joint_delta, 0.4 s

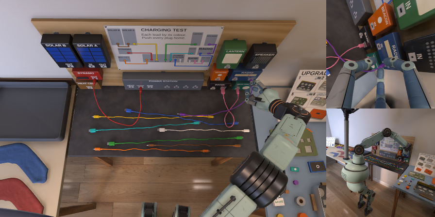R joints 40 46 73 -106 -55 130, 637 -309 987, 73 35 -59, 64 -66 40, 21, tips 0 -20 146, 14 8 145, -17 9 146. Torso joints 263. Base. Camera 172 38 1877, 35 3 -94, 9 -100 1

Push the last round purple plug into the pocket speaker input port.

R495457564437375410503t500499500i502501501m499500500
